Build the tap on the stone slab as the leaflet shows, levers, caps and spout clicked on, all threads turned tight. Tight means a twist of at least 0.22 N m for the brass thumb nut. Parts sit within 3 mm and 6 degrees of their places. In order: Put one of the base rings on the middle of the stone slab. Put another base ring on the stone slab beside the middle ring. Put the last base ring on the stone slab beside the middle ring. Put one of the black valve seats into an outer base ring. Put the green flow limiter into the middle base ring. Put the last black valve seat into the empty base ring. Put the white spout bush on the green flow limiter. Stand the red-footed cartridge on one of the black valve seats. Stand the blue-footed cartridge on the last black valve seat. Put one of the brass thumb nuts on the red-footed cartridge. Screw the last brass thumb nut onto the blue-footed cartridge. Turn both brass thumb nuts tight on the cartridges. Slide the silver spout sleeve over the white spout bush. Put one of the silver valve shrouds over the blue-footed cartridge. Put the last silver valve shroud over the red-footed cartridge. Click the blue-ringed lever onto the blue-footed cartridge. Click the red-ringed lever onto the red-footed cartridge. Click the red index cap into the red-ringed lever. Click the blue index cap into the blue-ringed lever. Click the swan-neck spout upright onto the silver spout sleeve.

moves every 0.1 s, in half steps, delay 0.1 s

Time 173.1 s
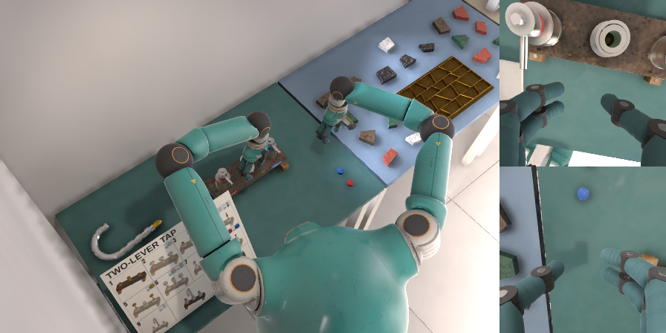C558 R576848498500600501426500433039t500472646i512527647m488528647e638786457 L516846461496600498569504572038t500528646i512473647m488473647e465763417

L619534492
L616536493499500497500
L615540494500500496500
L613542493e592528527
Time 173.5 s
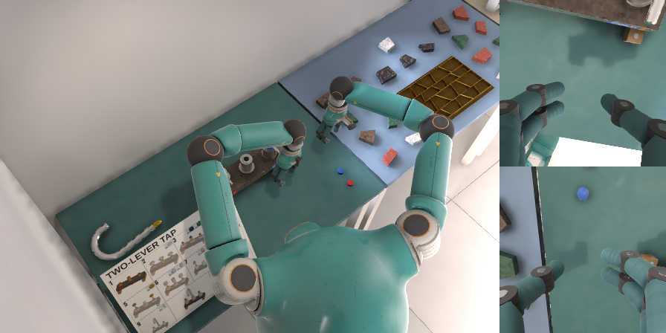C558 R576848498500600501426500433039t500472646i512527647m488528647e638787457 L543854460498600498569502572038t500528646i512473647m488473647e484769426

L610546494502502497500e596532520
L610550494
L605550495
L594552493501500498500
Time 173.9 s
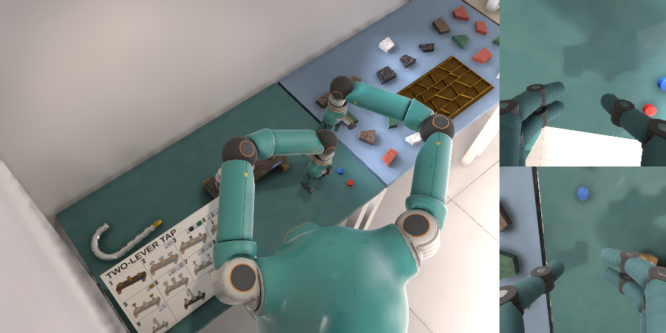C558 R576848498500600501426500433039t500472646i512527647m488528647e638787457 L567865459499600499570501572038t500528646i512473647m488473647e506778429

L569544496
L543534499
L520520498501500498500
L506506499
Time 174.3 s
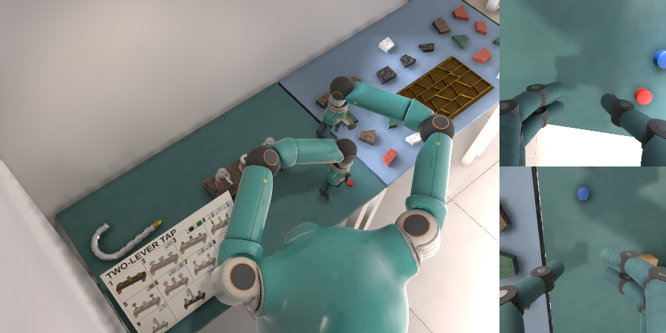C558 R576848498500600501426500433039t500472646i512527647m488528647e638787457 L578873458500600499570501572038t500528646i512473647m488473647e516786428

hold
hold
hold
B502495500
B505488500
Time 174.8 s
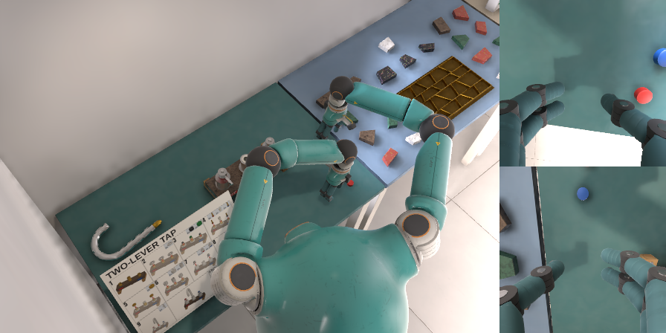C558 R576848498500600501426500433039t500472646i512527647m488528647e639787457 L578873458500600500570500572038t500528646i512473647m488473647e517785429

B508480500
B510474500
B512471500
B512471500
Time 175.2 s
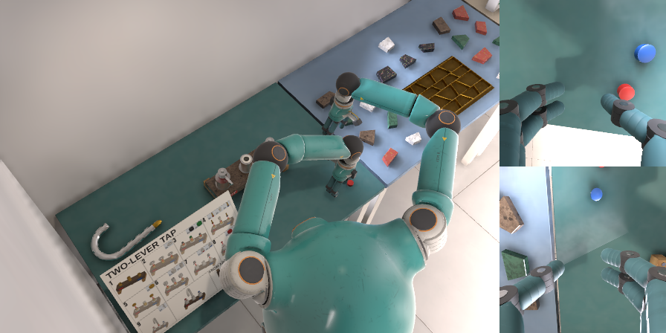C558 R584848505500600501426500433039t500472646i512527647m488528647e648787464 L586873464500600500570500572038t500528646i512473647m488473647e526785436

B511473500
B509478500
B506486500
hold
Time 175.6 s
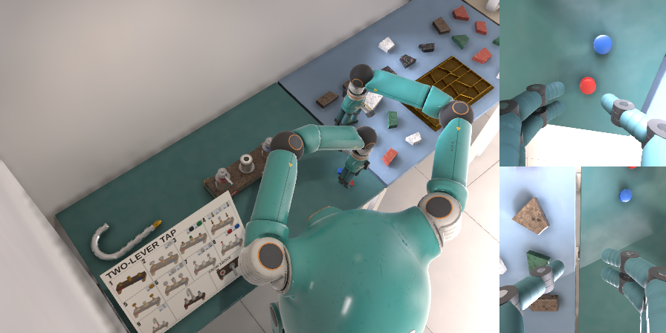C558 R594848512500600500426500433039t500472646i512527647m488528647e657787471 L596873472500600499570500572038t500528646i512473647m488473647e534785442

hold
hold
hold
hold
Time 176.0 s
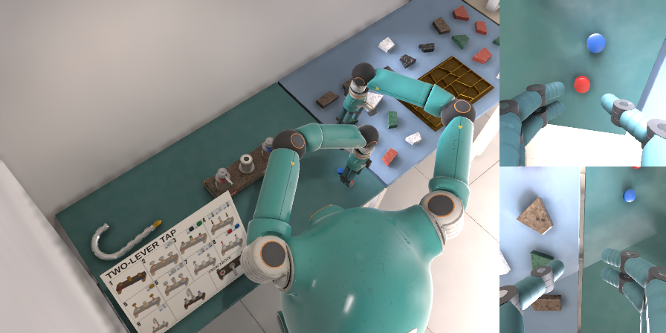C558 R593848512500600501426500433039t500472646i512527647m488528647e656787470 L596872471500600500570500572038t500528646i512473647m488473647e534785442

hold
hold
hold
L500516500t500495500i500506500m500505500
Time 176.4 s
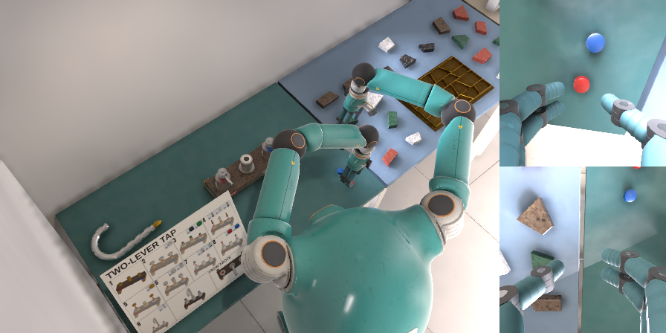C558 R594848512500600501426500433039t500472646i512527647m488528647e656787471 L596873472500600500570500572038t500528646i512473647m488473647e534785442

L502532501
L502538501t500495500i500506500m500505500
L499536502502500501500t500495500i500506500m500505500
L500528500t500495500i500506500m500505500
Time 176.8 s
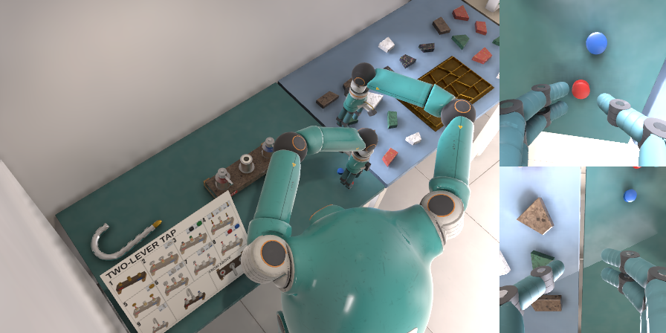C558 R594848512500600500426500433039t500472646i512527647m488528647e656787471 L596879472500600500570500572027t500523646i512479647m488478647e536790442

L500516500t500495500i500506500m500505500
L500508500t500495500i500506500m500505500
Lt500495500i500506500m500505500
Lt500497500i500503500m500505500
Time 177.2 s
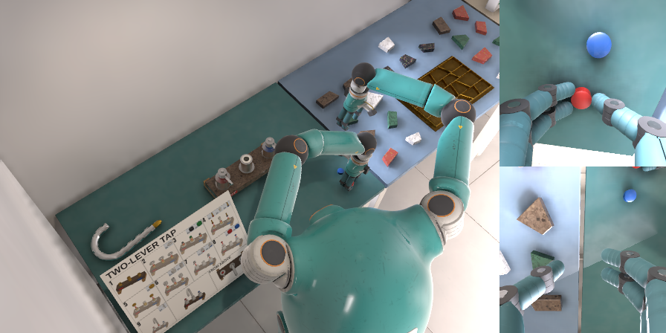C558 R594848512500600501426500433039t500472646i512527647m488528647e656787471 L596882472500600500570500572016t500517646i512484647m488483647e536792442

Lt500500499i500501500m500503500
Lt500494497i500506498m500504498
Lt500488495i500510496m500508496
Lt500484493i500513494m500511495
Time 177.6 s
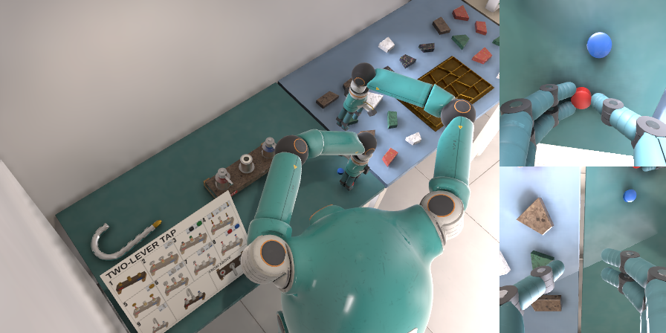C558 R594848512500600500426500433039t500472646i512527647m488528647e656787471 L596882472500600500570500572014t500516645i512486647m488485647e536792442

Lt500485494i500513495
hold
L497498501i500512496
L482486498
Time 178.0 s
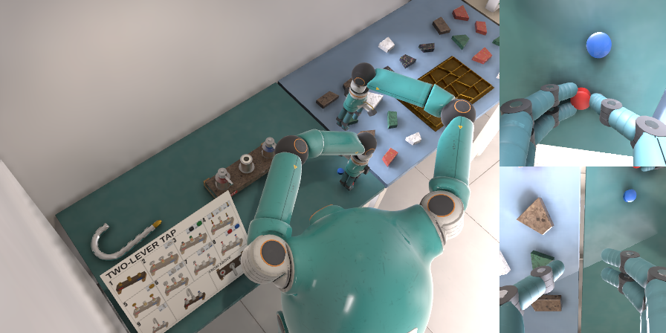C558 R594848512500600501426500433039t500472646i512527647m488528647e656787471 L596882472500600500570500572011t500515645i512487646m488486646e536792442

L462472497
L430458494
L405450490
L390448487
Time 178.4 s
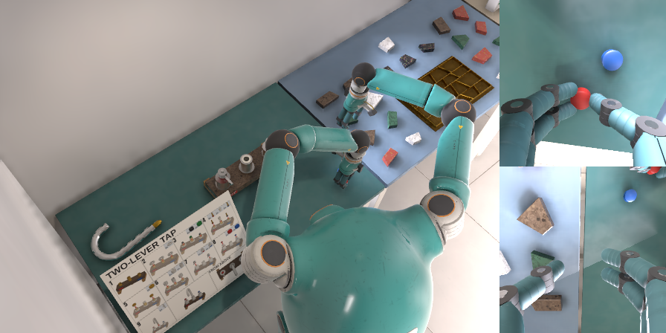C558 R594848512500600501426500433039t500472646i512527647m488528647e656787471 L585875471500600501570500572011t500515645i512486647m488486646e521782444

L385450487
L380450488
L378452487
L381456486e396456458
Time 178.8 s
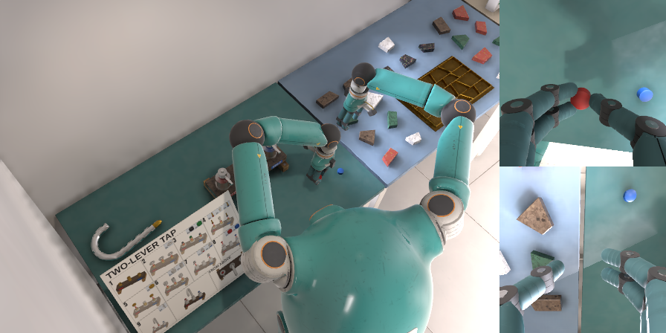C558 R594848512500600501426500433039t500472646i512527647m488528647e656787471 L559864468500600501570499572011t500515645i512486647m488486646e496770439

L380456488e400460449
L380456488e403468441
L378458487e407472434
L376462486e411478427
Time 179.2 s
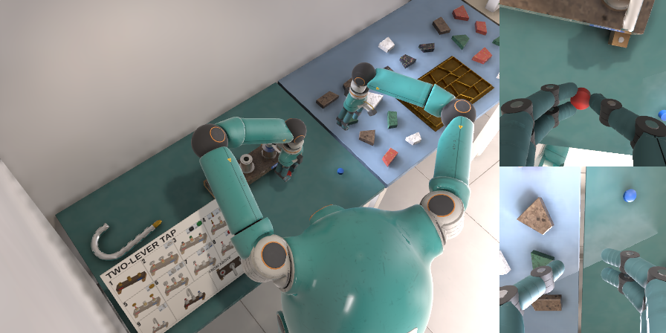C558 R594848512500600501426500433039t500472646i512527647m488528647e656787471 L532854465500600501570499572011t500515645i512486647m488486646e474762425

L378464487
L377462489
L378470487
L396478489
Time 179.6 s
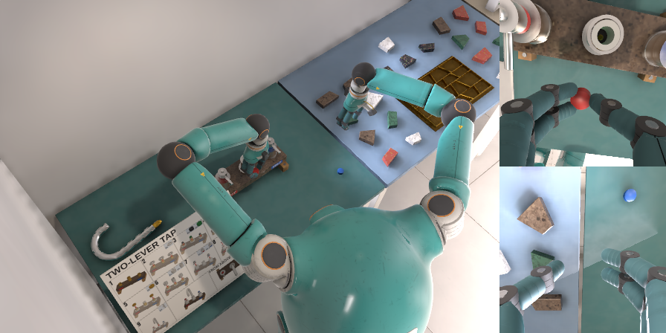C558 R594848512500600501426500433039t500472646i512527647m488528647e656787471 L505846461500600500570499572011t500515645i512486647m488486646e456761407

L415486491e467498448
L442496494
L468502499
L486502500
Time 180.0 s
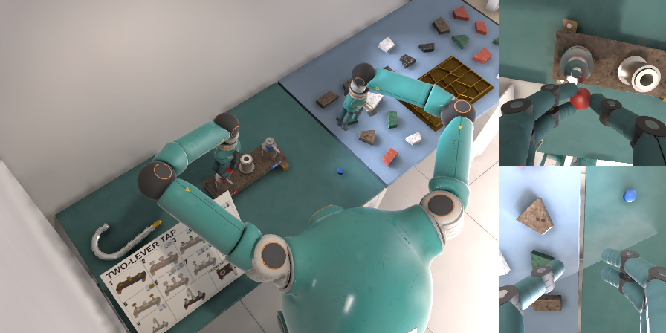C558 R594848512500600500426500433039t500472646i512527647m488528647e656787471 L488844459500600500570500572011t500515645i512486647m488486646e451761399

hold
hold
L492504509
L484506518
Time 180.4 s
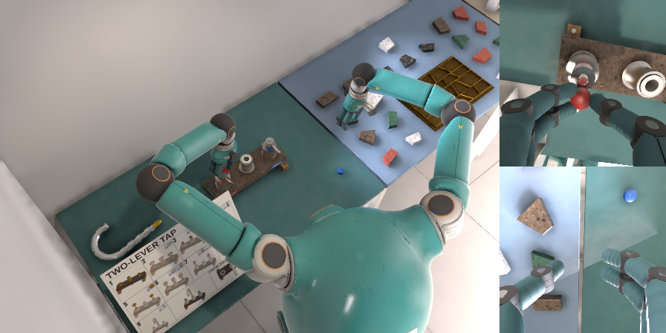C558 R594848512500600501426500433039t500472646i512527647m488528647e656787471 L487844459500600500570500572011t500515645i512486647m488486646e451762399

L488506516
L495506508
L498510503
L500516500
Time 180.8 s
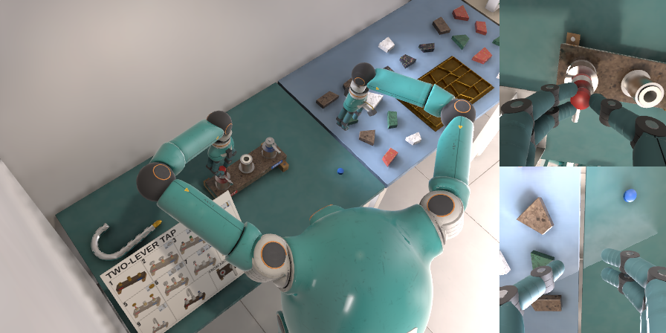C558 R594848512500600501426500433039t500472646i512527647m488528647e656787471 L485845462500600500570500572011t500515645i512486647m488486646e451763401

L500514500
hold
hold
hold
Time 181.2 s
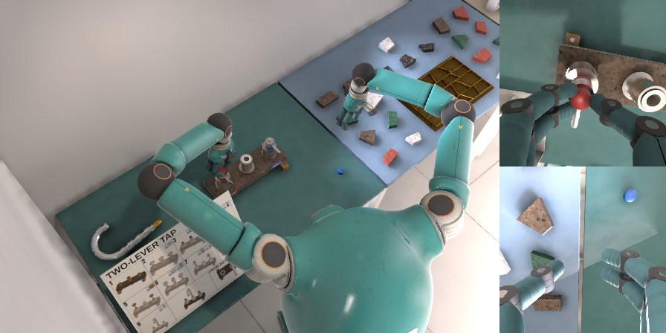C558 R594848512500600501426500433039t500472646i512527647m488528647e656787471 L485847462500600500570500572011t500515645i512486647m488486646e451763401

Lt500493498i500507498m500505499
Lt500499500i500501500m500501500
Lt500501500i500498500m500499500
Lt500502500i500497500m500497500
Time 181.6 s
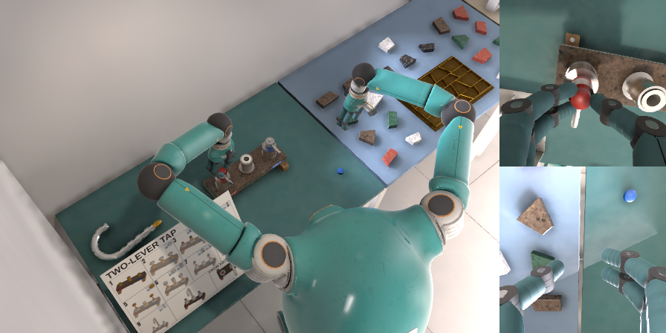C558 R594848512500600501426500433039t500472646i512527647m488528647e656787471 L485847462500600500570500572014t500516646i512486647m488485646e451763401

Lt500502499
L500498500i500498500
L502486501
L502474501i500498500m500499500
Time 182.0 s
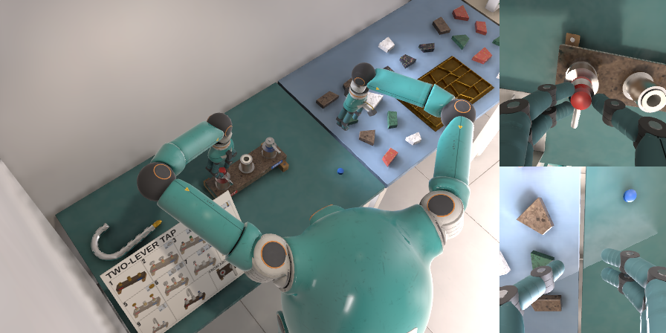C558 R594848512500600500426500433039t500472646i512527647m488528647e656787471 L485847462500600500570500572018t500518645i512483647m488483646e451763401

L502480501t500501501m500499500
Lm500499500
Lm500499500
hold
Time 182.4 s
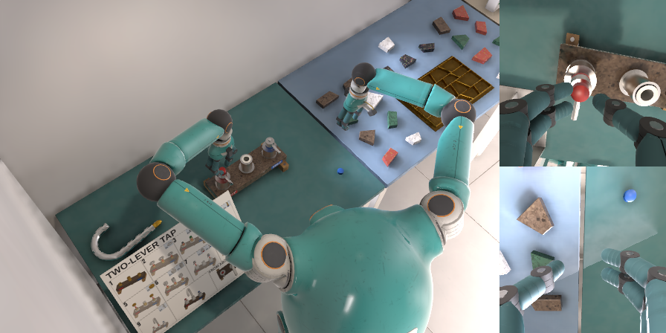C558 R594848512500600501426500433039t500472646i512527647m488528647e656787471 L485844462500600500570500572021t500520646i512481647m488482647e451762400

Lt500496500i500505500m500504500
Lt500495500i500506500m500505500
Lt500495500i500506500m500505500
Lt500495500i500506500m500505500
Lt500495500i500506500m500505500
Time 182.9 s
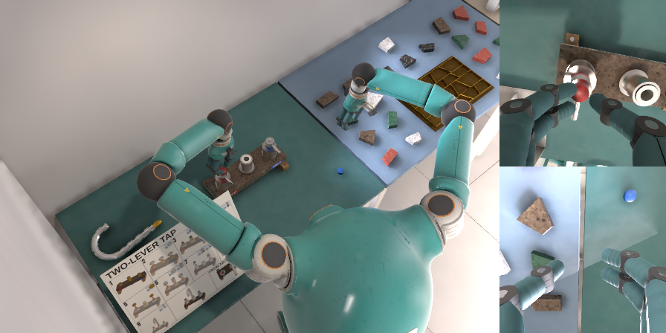C558 R594848512500600501426500433039t500472646i512527647m488528647e656787471 L485844462500600500570500572011t500515646i512487647m488486647e451762401

L500502500t500495500i500506500m500505500
L500506500t500495500i500506499m500505500
L500510500t500495500m500505500
L500514500t500499499i500502499m500501499
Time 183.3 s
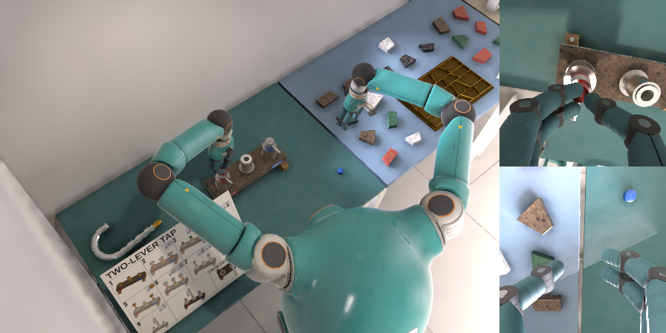C558 R594848512500600501426500433039t500472646i512527647m488528647e656787471 L485844462500600500570500572000t500508646i512494647m488492647e451762401

L502518501t500495498i500505499m500504499
L502522501t500491495i500508497m500507497
L502524501t500492496
Lt500496499i500504500m500502500
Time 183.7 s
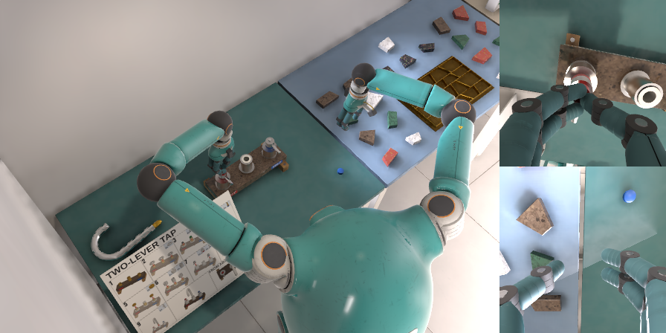C558 R594848512500600501426500433039t500472646i512527647m488528647e656787471 L485845462500600501570500572000t500505644i512497645m488496645e451763401

L500514500i500503500
L500504500
L500496500
L500488500
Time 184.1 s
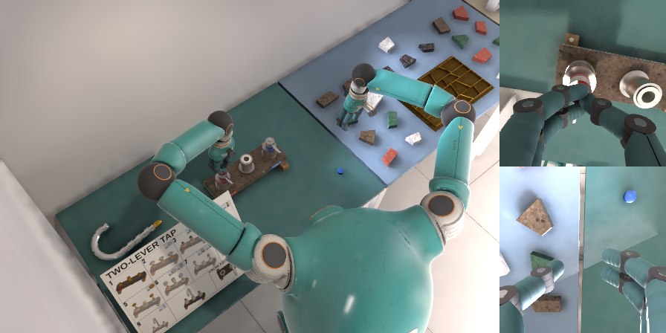C558 R594849512500600500426500433039t500472646i512527647m488528647e656787471 L485845462500600500570500572000t500505645i512497645m488496645e451763401

Lt500495498i500504499m500503499
Lt500495497i500505498
L500500500t500494497i500506498m500504498
L500500500t500493496i500506497m500505498
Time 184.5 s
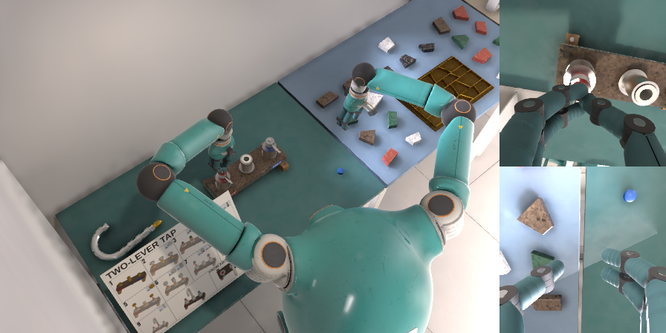C558 R594848512500600501426500433039t500472646i512527647m488528647e656787471 L485843462500600500570500572000t500504644i512497646m488496645e451762401

R499504497t500503500i500497500m500497500 L497498498
R496512483t500510497i500493498m500492498 L486488489t500500499i500498499m500498500e495490482
R494522465t500502500i500497500m500497500 L469480478501496498500t500514501i500485501m500485501e487486464
R491536443t500511497i500492498m500491498 L441486458501478498500t500523501i500477501m500478501e473496438
R488548426t500497501i500501501m500502501 L417500440500458500500t500521501i500479501m500480501
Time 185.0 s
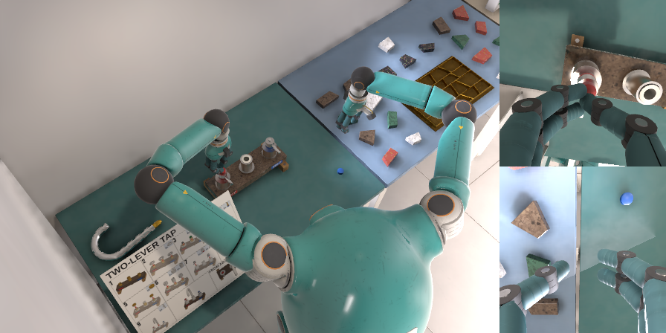C558 R593851507500600501426500433029t500477645i512523646m488523646e659788470 L480840459501600501567499574004t500511645i512490646m488489646e448761392

R484562417i500502501 L402516431498444499500
R484564417 L398524429498436499500
R489562431497500501500 L398532429499432502500
R491550454 L400536430499428502500
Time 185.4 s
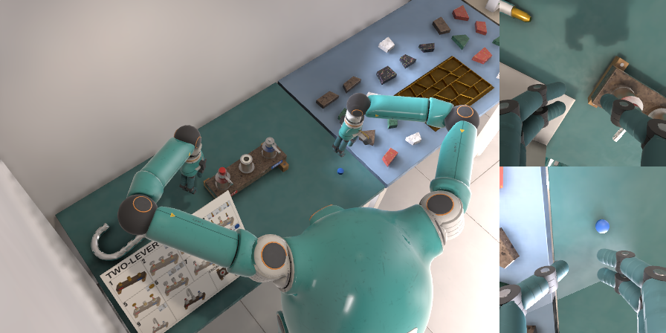C558 R590865489500600501426501433031t500475645i512524647m488524647e661794469 L459844443501600500529499596037t500528645i512473647m488473647e441765372

R494536475 L402540431500426500500
R499524487 L401542432500428500500
R499512494 L402544431500430500500
L403548432500432500500
